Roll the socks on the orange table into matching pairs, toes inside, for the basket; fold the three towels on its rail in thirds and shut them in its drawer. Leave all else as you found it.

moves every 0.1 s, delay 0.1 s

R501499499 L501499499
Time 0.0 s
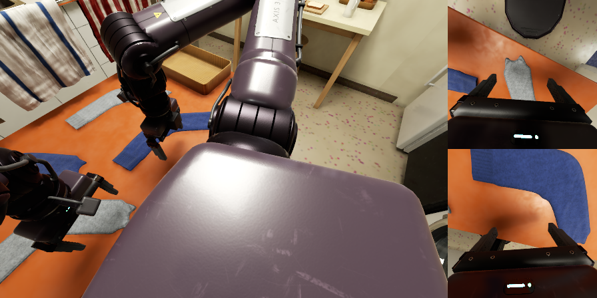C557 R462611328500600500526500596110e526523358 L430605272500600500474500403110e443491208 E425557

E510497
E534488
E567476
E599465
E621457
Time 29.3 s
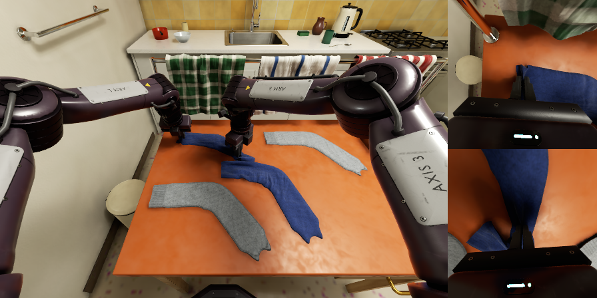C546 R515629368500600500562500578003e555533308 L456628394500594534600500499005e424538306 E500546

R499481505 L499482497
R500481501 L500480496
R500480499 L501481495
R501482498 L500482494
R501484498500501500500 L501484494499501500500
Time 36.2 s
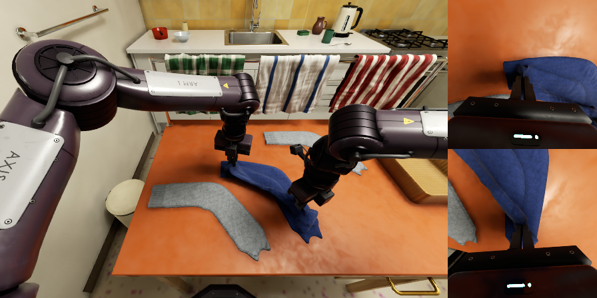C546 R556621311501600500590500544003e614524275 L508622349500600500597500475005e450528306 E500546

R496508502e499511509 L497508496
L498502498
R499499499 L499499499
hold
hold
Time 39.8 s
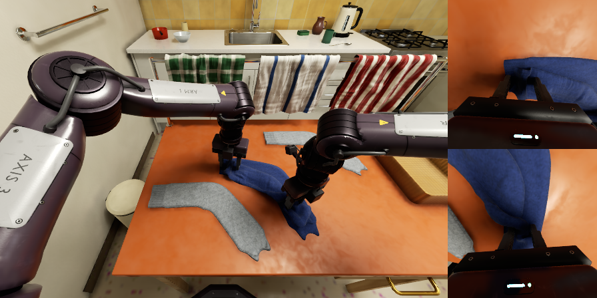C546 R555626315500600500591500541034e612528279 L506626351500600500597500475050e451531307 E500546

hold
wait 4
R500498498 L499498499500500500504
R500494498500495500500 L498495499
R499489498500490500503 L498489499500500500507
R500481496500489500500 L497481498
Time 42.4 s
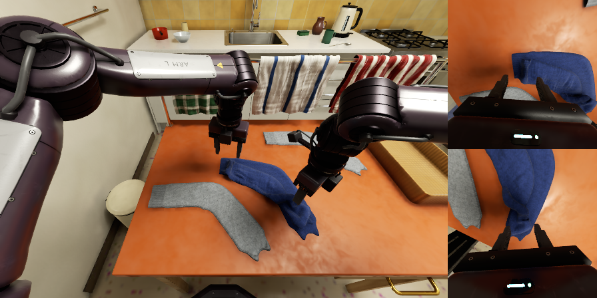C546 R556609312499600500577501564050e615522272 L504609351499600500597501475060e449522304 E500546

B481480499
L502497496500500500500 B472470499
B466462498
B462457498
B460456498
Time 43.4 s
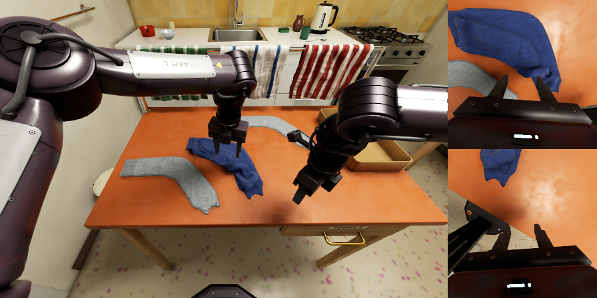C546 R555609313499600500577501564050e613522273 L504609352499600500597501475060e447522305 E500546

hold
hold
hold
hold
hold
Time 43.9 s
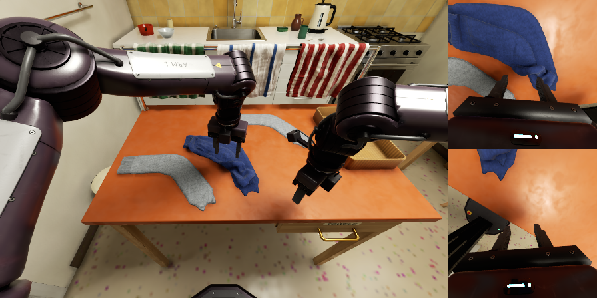C546 R556609312500600499577501564050e615521271 L504610351500600499597500475060e449522303 E500546

hold
hold
hold
R496499502500495500500 L495498501503494497500
R495499503500490500503 L492495501506487494500
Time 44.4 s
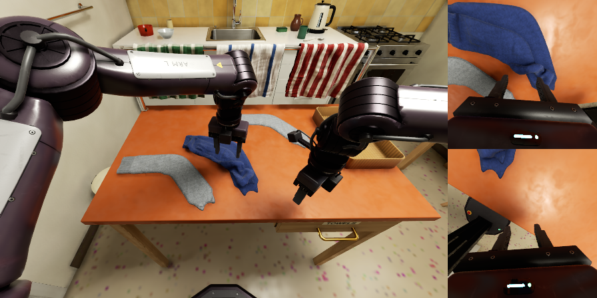C546 R556609313499600500577501564050e615522272 L504609351500600500597500475060e448522304 E500546

R493499504500489500500 L489493501506485493500
R492500504500489499504 L489494501505485493500
R493500505501488499500 L490494502505486493500
R494500505501488500505 L491494503505486493503
R493500505500489500500 L491494502505485493500
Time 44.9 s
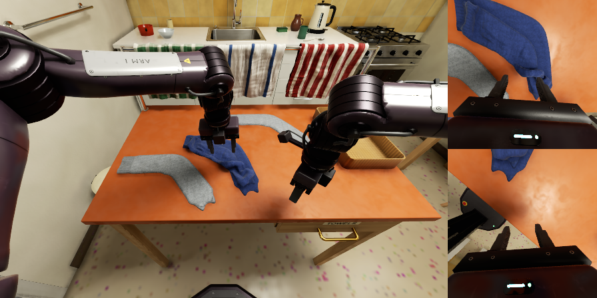C546 R553609315500600500562500578054e612520275 L500606353510599511599489501060e432522303 E500546

R492500505500489500500 L490494501504485492500
R491500506500489500500 L489494502504486491500
R491500506500489500500e489494508 L490494503504486491500
R491500506500488500503 L490494502504486491500
R491499505501488500500 L490494502503487491500
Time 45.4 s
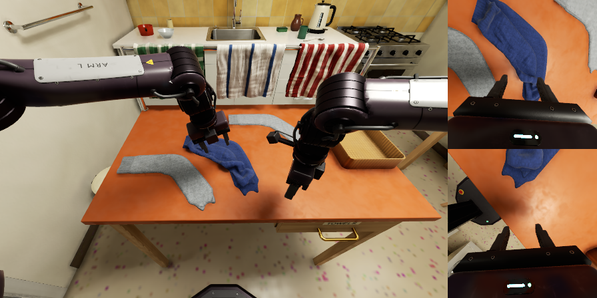C546 R549610319500600500544500590055e607518279 L495603355520595524593473527063e418525300 E500546

R491500505501489500500 L490494502503487491500
R491500506500489500500 L491494502503487490503
R490501506500489500500 L491493502502487489500
R490501506500489500503 L490494502502487489500e481507490
R490501507500490500500 L490493502502487489500
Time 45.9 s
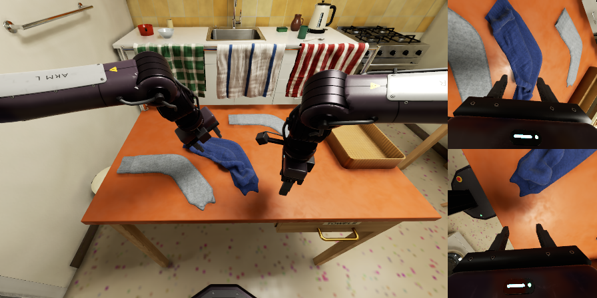C546 R544610323500600500523500597058e602516283 L490600356530589535576455547063e405530295 E500546

R490501507500492500500 L491493501502487489500
R490501506501493500500 L491494501501488489500
R489502506501493500500 L491494502501489488500
R488502507500492500500 L491493502501489487500
R488502508500492500503 L490492502501488487500
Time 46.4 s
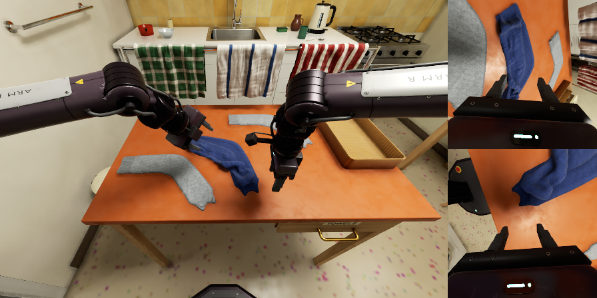C546 R538612327500600500507500600061e597516288 L485597358539580546552440561066e394535288 E500546

R488503507500493500500 L490493502500489488500
R488504507500493500500 L491493501500490487503
R488504508500492500500 L492493502500490487500
R487504508501492500500 L491493501499490487500
R487505508501493500500e483499508 L491493501499490486500
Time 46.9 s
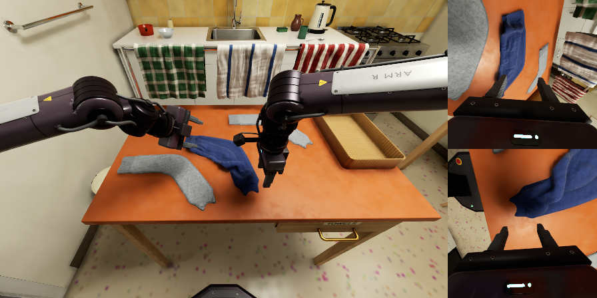C546 R532614332500600500492501600064e589516293 L480594359547569555522430569066e385542279 E500546

R487505508500493500500 L491493501500490486500
R486504508500492500500 L491493502499491486500
R487505508500492500500 L491493502499492485500
R486505509500493501503 L491493501499492485500
R487505508500493501500 L492493501499493486500
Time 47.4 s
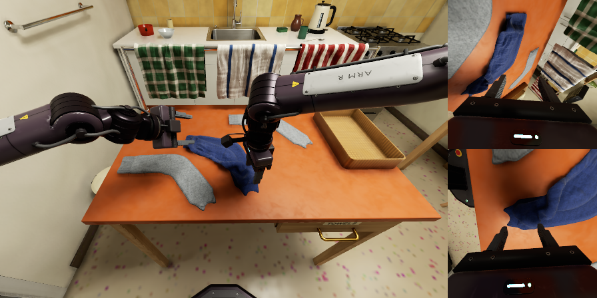C546 R524617337501600500477500597064e580516297 L474590361553556563489431571069e378547270 E500546

R492502504 L496495500499496492500
hold
R502500499501500500500
L502499499501500500500
hold
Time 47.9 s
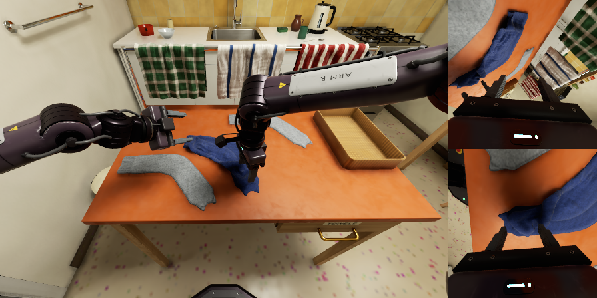C546 R520618339500600500471500596067e576518299 L472588361556550566476434571069e376549266 E500546

R500499499
hold
hold
hold
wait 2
R503500499 L503499499
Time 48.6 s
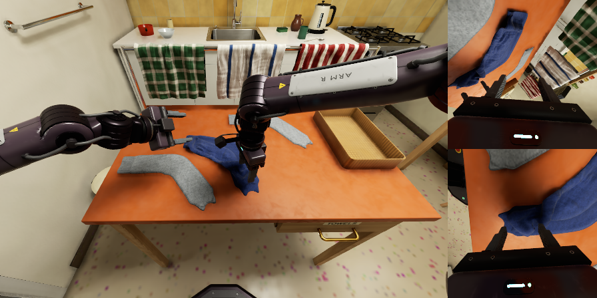C546 R520618339500600500471500596067e576518299 L472588361556550566475434571069e376550265 E500546

R504500500 L504499500
hold
hold
hold
R500506498
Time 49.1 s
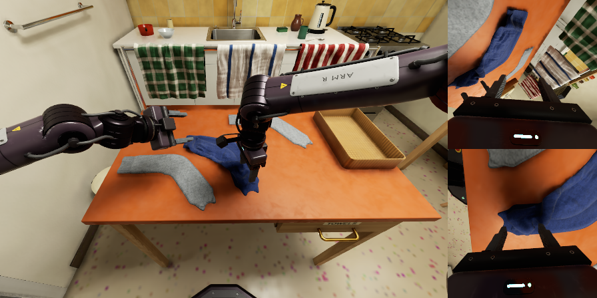C546 R521618340500600500471500596067e577518299 L473588362556550566475434571069e377550266 E500546

R500513499
R500516500
R499514500500499500500
R500508499
hold
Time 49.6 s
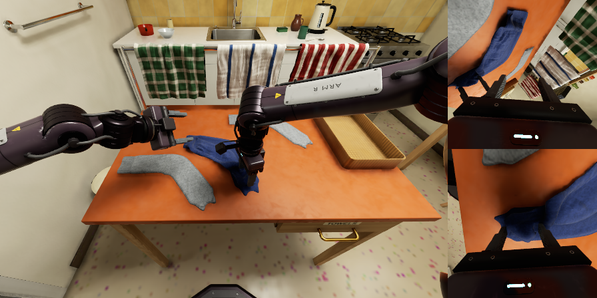C546 R520625340501600500470500595067e575521301 L473588362556550566475434571069e377550266 E500546

R501499498500500501497
hold
hold
hold
hold
hold
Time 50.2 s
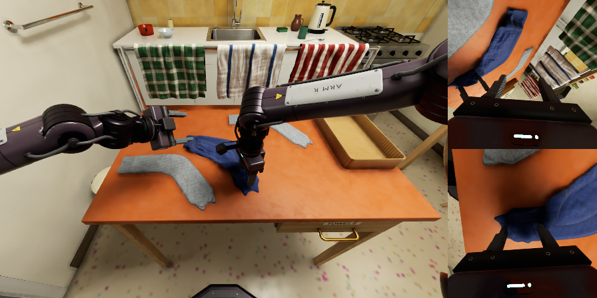C546 R520625340500600500470500595064e576522301 L473588362556550566475434571069e377550266 E500546

R501500499
R501502499500500500503
R501503499
R501502499
R501502499
R501503499
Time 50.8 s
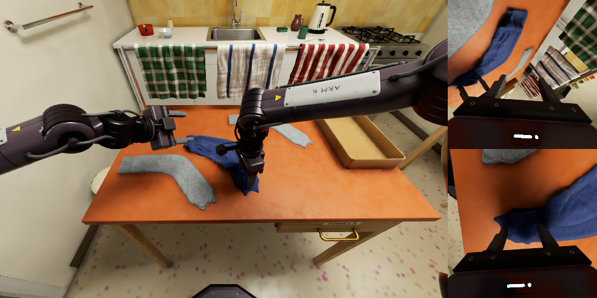C546 R520626340500600500470500595066e576522301 L473588362556550566475434571069e377550266 E500546

R501503499500500500497
R500502499
R500502499
R501502499500500500496
R501502499500500500493
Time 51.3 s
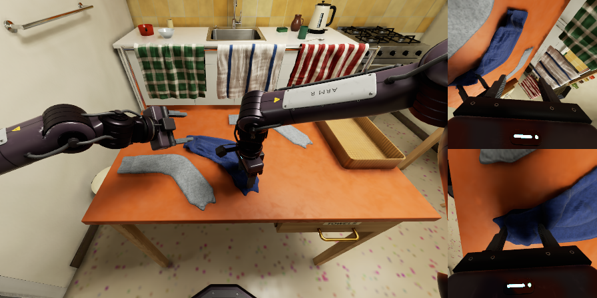C546 R520628340500600500470500595064e575523302 L473588362556550566475434571069e377550266 E500546

R501502499
hold
hold
R501502498500500500494
hold
R502502498
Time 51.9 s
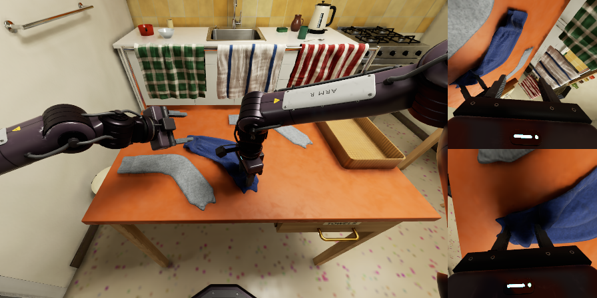C546 R520628340500600501470499595051e576523302 L473588362556550566475434571069e377550266 E500546

hold
R502503498499500500493
hold
hold
hold
R502503498499500499493
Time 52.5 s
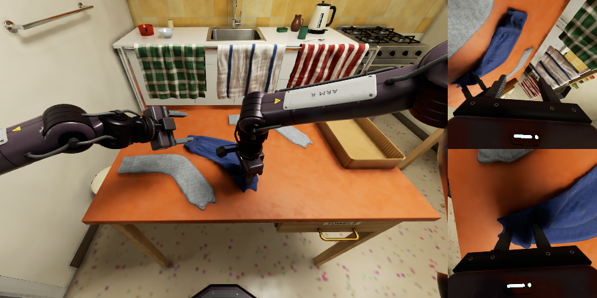C546 R520628340499600501470499595045e576524302 L473588362556550566475434571069e377550266 E500546

hold
hold
hold
R502503497499500500493
hold
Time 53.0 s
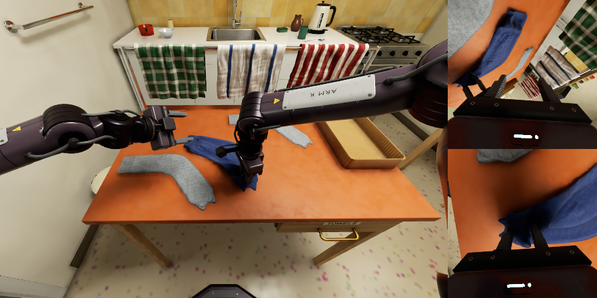C546 R520628340500600501470499595032e576523302 L473588362556550566475434571069e377550266 E500546

hold
hold
R502503498499500499493
hold
R502502497
R502503497
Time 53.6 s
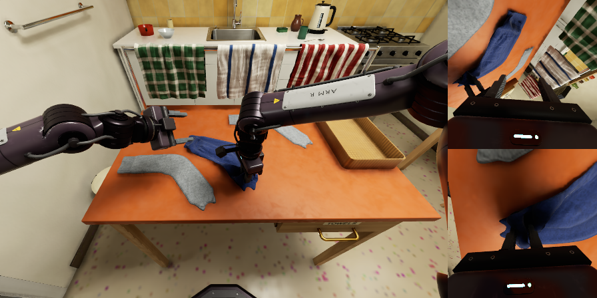C546 R520628340500600501470499595024e575523302 L473588362556550566475434571069e377550266 E500546

R502503498499500500493
hold
hold
hold
R501503497499500500493
hold
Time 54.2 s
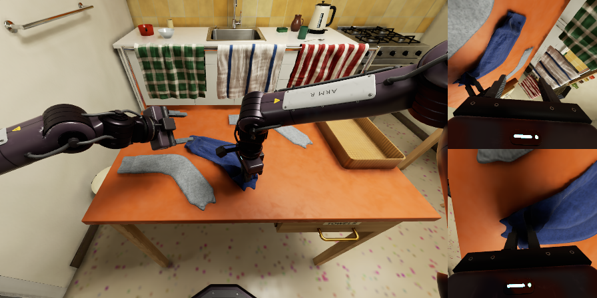C546 R520628340500600501470499595018e576524302 L473588362556550566475434571069e377550266 E500546

hold
hold
R502503498499500500495
hold
hold
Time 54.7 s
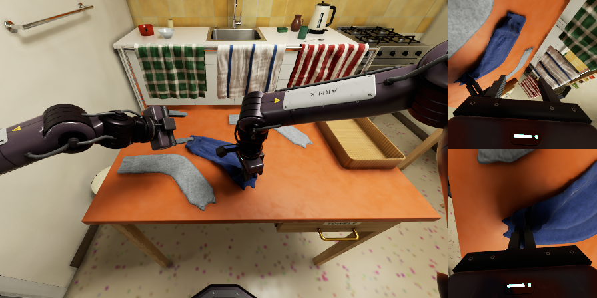C546 R520628340499600500470500595007e576524302 L473588362556550566475434571069e377550266 E500546

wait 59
R502498499500500499500 L503497497497496494500e501498501
R502493500500499499500 L506495495494493488500
R501489501 L506494494494492485500
R501487502500499500500 L506494494494492485500
R501487502500498500500 L506495494494492485500
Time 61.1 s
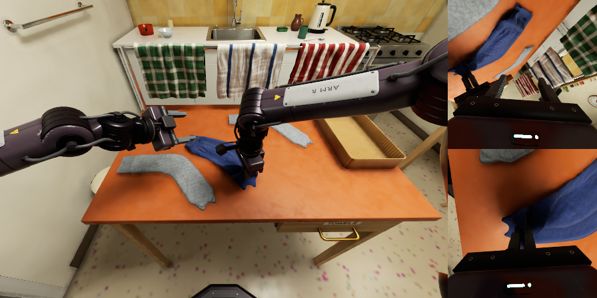C546 R520625340500600500469500595007e575522301 L474586360557546568460443572069e376549265 E500546

R502487502 L506495495494493484500
R502487502500499500500 L506495495494493484500
R502487502500498500500 L506494495494493485500
R502487502 L507494494494494485500
R502487502500499500500 L507495494494495484500
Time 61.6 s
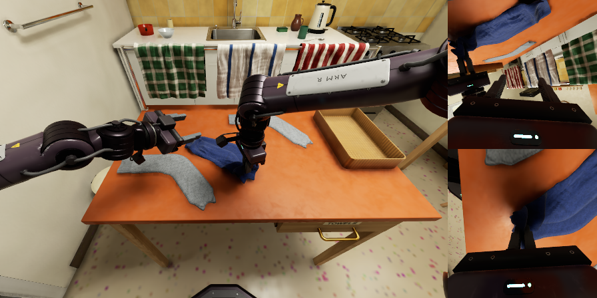C546 R521619342500600500466500594007e576519300 L477584358560537571436468570069e375552262 E500546

R501487502500498500500 L506496495494495484500
R501487503 L506496495493495484500
R502487503500498499500 L507495494493495484500
R502487503 L507495494494495484500e501500502
R502487503500497500500 L506495495494496484500e502502502
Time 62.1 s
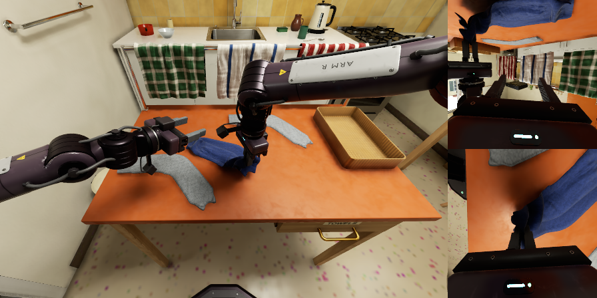C546 R521612344501600500464501593007e575515298 L480582356562527573424499565069e374554261 E500546

R502486503500496500500 L506495495493496484500e501503502
R503485504500495500500 L507496495493496484500
R503484504500495500500 L507495495494497484500
R503483505500495500500e493491496 L507496494493498484500
R503482506500495500500e492491495 L507496494493498484500
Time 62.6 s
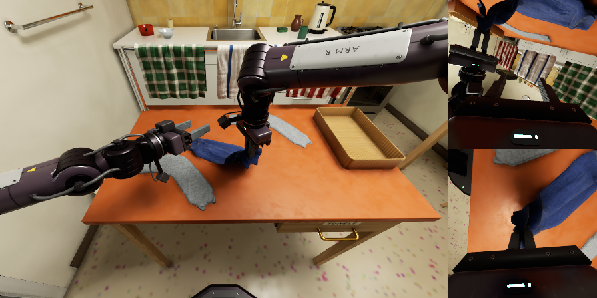C546 R522604347501600500457501590007e574512296 L483580353563517575424531557069e375556261 E500546

R503482506500495500500e493493496 L506496495493497483500
R503482506500495500500e493493497 L506496495493498483500
R504481506500495500500e492493497 L507496495494499484500
R504481506500495500500e492494496 L507497495493499484500
R504481506500495500500e491494497 L507496495493499484500
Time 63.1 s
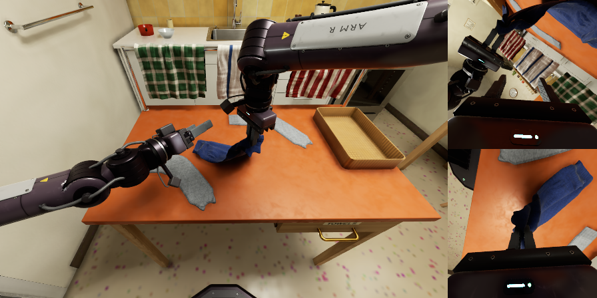C546 R523594351501600500448501586007e571507293 L486578351564507576437561548069e375559262 E500546

R504481506500495500500e490494497 L507496495493499484500
R504482506500495500500e489494497 L507497495491500485500
R504484506500496500500 L506498495491500487500
R502490503 L504498497494500492500
R501496500500499500500
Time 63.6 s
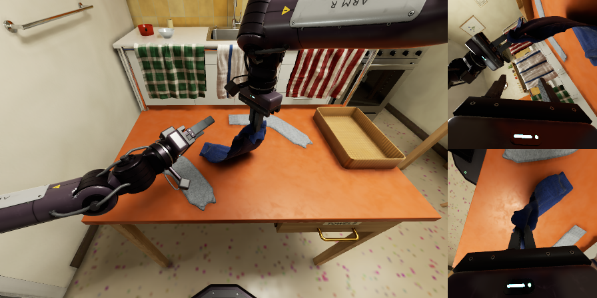C546 R525584355501600500441501581007e566503291 L489576349565500576457583536069e376561265 E500546

R501499499
hold
hold
hold
R503491502500498501500 L503499497496499494500
